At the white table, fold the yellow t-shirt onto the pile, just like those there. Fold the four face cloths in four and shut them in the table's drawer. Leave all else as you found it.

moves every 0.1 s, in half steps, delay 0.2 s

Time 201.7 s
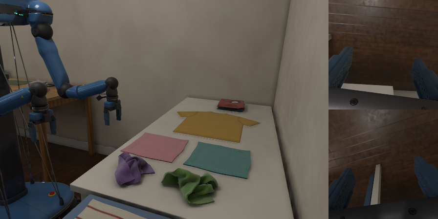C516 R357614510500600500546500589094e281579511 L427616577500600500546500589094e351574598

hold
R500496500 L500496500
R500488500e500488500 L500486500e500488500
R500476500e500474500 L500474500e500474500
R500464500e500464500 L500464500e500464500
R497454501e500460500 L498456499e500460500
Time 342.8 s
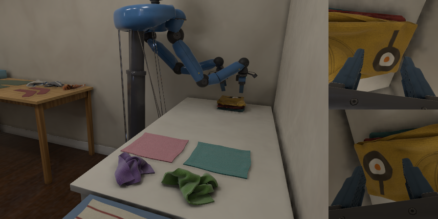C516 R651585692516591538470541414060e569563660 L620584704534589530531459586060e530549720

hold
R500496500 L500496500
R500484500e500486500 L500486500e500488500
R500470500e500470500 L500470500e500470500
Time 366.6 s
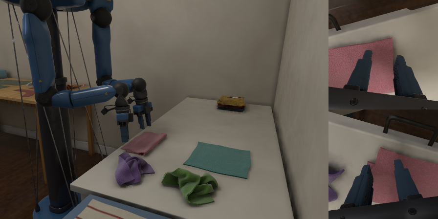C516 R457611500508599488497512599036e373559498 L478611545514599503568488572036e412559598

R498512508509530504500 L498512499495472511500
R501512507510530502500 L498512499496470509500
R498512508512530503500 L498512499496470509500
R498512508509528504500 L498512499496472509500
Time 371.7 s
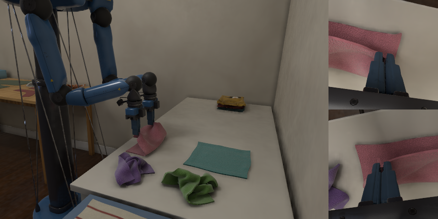C516 R470603501504600499536500593005e389558499 L485603537505600499536500593005e423558589

R546474473494500489500 L544474476494500489500
R546476473494500489500 L544476476494502489500
R545476474495500487500 L543474478495502487500
R538480476494500489500 L537478482496500489500
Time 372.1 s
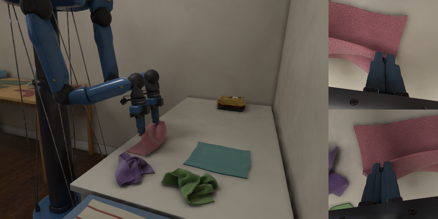C516 R479598496512599495536500593005e394557498 L494598532513599495536500593005e427557585

R508500493499500497500 L507502494499500497500
R476526509504500506500 L474528508504500506500
R460538515504500511500 L460538515504500511500
R459538516503500512500 L460538515503500512500
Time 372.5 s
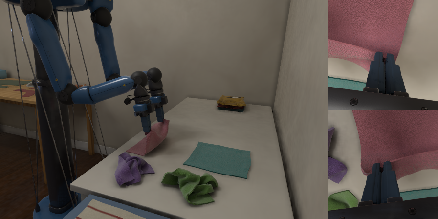C516 R482599494515599494536500593005e395557498 L496599530515599495536500593005e428556585

R459538516505500513500 L462538516505500513500
R463538514506500511500 L464538516506500511500
R463540514506500511500 L465538515506500511500
R465538515506500511500 L465538513504500511500
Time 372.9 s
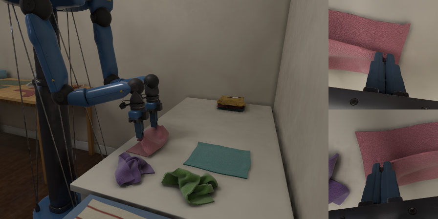C516 R473607497506600498536500593005e390558498 L488607534506600498536500593005e424557587

R475530511503500508500 L473532510503500508500
R484524506 L484522506
R489520504 L489520504
R489518504 L489520504
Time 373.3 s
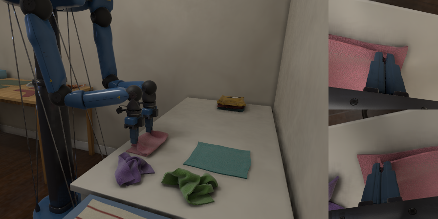C516 R467614499499600500536500593005e388558499 L482614536500600500536500593005e422558589

R495512502
hold
L500500500
R500498500
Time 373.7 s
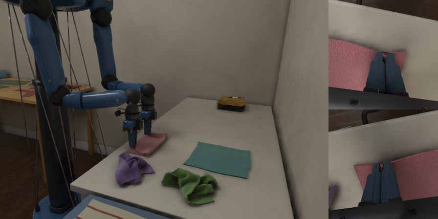C516 R466617500500600500536500593005e386558499 L481617537500600500536500593005e421558590

L502500501
R503498499 L504500500
R505498498499500497519 L506500496498498499518
R505498498 L505500498
R503500499500500500500 L502500501500500500500
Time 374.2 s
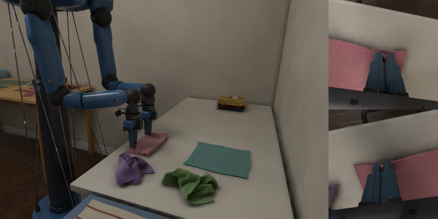C516 R467617500500600500536500593005e386558499 L481617536500600500536500593005e422558589

L500500500
hold
hold
hold
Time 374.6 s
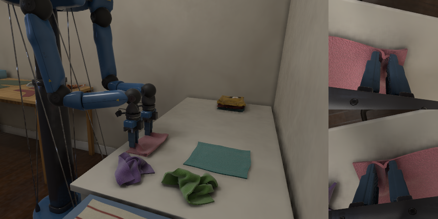C516 R467617500500600500536500593024e387558499 L482617536500600500536500593023e422558589

hold
R500496500500500500503 L500496500500500500503
R500482500 L500482500
R500468500500500500506 L500468500500500500503
R497464501 L500462500
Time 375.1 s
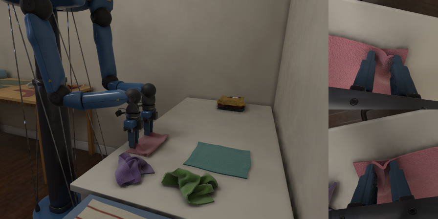C516 R467616500500600500536500593024e387558499 L482616536500600500536500593026e422558589

R496462494500500500514 L499464497500500500504
R489464466498500495500 L497472483
R479466435495500487513 L495480469499500497503
R472468421493500486500 L493484462
